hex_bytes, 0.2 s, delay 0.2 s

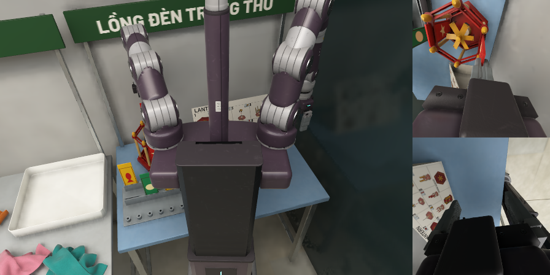R 333 761 885, 0 100 0, 34 0 -94, 94. L -341 843 1147, 0 100 -1, -22 1 98, 3. Base. Camera 1140, -3 69 72, 100 5 0

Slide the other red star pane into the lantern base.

80080080080080080000080280897F800800800FFF800800800
